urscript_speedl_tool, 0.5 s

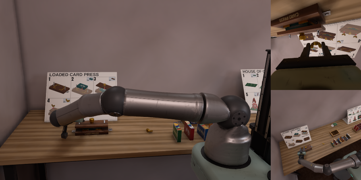R -278 476 1131, 18 32 93, -98 -1 20, 39. Base. Camera 1334, 0 28 96, 100 -1 0

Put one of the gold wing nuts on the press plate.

speedl(in_tool([0.017, 0.018, 0.003, -0.08, -0.09, -0.03]), a=5)
rq_move(188)
set_base([0.000, 0.000, 0.000])
